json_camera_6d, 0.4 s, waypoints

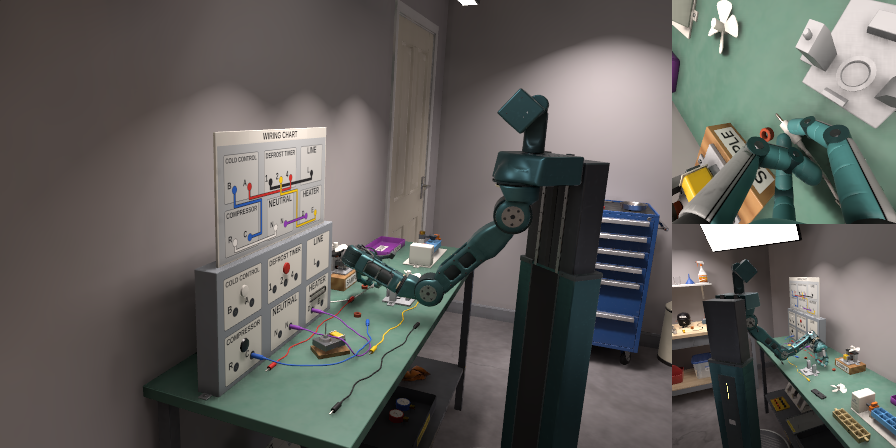R 137 212 1900, 23 67 70, -36 73 -58, 19, tips 0 29 106, 12 7 151, -9 5 150. Base. Camera 1504, 3 -98 -21
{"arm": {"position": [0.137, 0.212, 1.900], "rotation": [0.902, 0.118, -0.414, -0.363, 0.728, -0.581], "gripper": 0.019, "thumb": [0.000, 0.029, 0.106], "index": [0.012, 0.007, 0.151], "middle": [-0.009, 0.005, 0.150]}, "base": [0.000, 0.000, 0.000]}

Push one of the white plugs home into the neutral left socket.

{"arm": {"position": [0.121, 0.070, 1.855], "rotation": [0.967, 0.037, -0.253, -0.142, 0.901, -0.409], "gripper": 0.004, "thumb": [0.000, 0.029, 0.107], "index": [0.004, 0.001, 0.147], "middle": [0.001, 0.002, 0.144]}, "base": [0.000, 0.000, 0.000]}
